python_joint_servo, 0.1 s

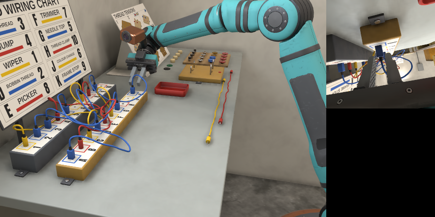R joints 26 24 86 51 103 -122, 785 -165 69, -5 86 -50, -100 -5 0, 19. Base. Camera 359 843 455, 28 -87 -41, -95 -31 0
arm.servo_j([0.454, 0.413, 1.496, 0.887, 1.797, -2.137])
arm.gripper.move(0.019)
base.move(0.000, 0.000, 0.000)

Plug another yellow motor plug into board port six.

arm.servo_j([0.497, 0.394, 1.424, 0.761, 1.811, -2.130])
arm.gripper.move(0.017)
